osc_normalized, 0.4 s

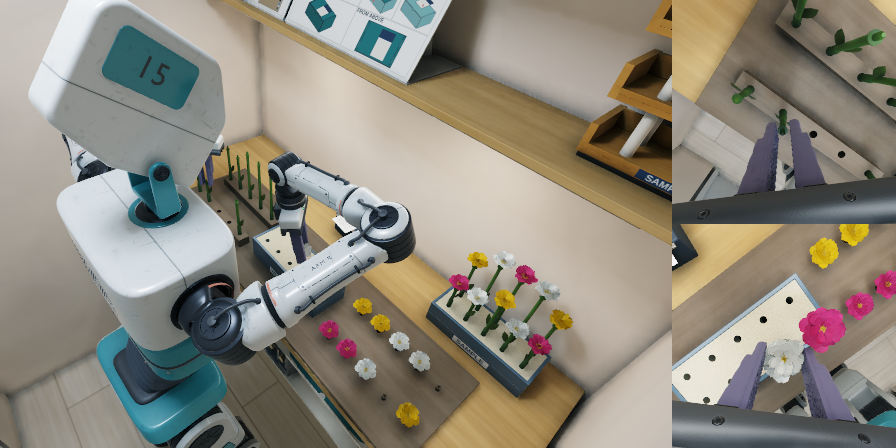R 371 -55 179, 12 -13 -98, -74 -68 0, 43. L 361 416 126, 0 0 -100, 67 -74 0, 16. Base. Camera -105 -582 945, 55 49 -68, 72 -69 9

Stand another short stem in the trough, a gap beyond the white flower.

[-0.003, -0.003, -0.065, 0.000, 0.000, 0.000, 0.45, 0.004, 0.002, 0.000, 0.000, 0.000, 0.000, 0.89, 0.000, 0.000, 0.000]
